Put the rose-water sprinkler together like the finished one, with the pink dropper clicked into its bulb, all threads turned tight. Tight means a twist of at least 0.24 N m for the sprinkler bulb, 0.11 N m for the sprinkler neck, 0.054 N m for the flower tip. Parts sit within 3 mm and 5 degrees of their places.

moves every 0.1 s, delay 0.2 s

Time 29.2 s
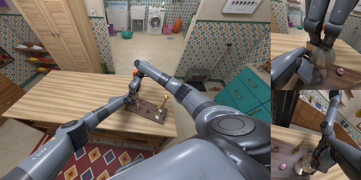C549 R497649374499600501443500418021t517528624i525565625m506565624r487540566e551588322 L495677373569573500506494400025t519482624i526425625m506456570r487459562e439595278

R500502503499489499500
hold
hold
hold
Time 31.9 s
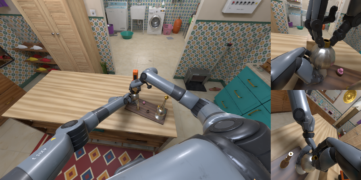C549 R497649374501600500405501531010t516534623i525561624m506560623r487541558e578602300 L495677373569573500506494400025t519483624i526426625m506456570r487459562e439595278

R498503503500549500500t504518493i499490496m500494497r500501499
R498504504500549499500t504517494i499490497
R498504504500550499500i499491497m500495498
R498504504500550499500
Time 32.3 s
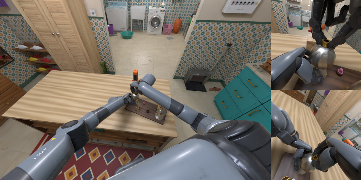C549 R496649373500600499451500587011t516534623i525561624m506560623r487542557e569614289 L495677373569573500506494400025t519483624i526426625m506456570r487459562e439595278

R498504504500549498500
R498504505500546498500
R498504504500529499500
hold
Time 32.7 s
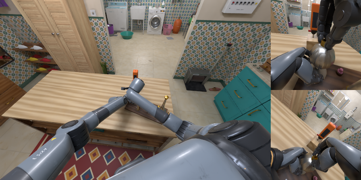C549 R496649374499600500523500597011t516533623i525561624m506560623r486543557e550620287 L495677373569573500506494400025t519482624i526425625m506456570r487459562e440595278

R499503504499501499500
hold
hold
R499503504500496499500t504513496i499493498m500496498
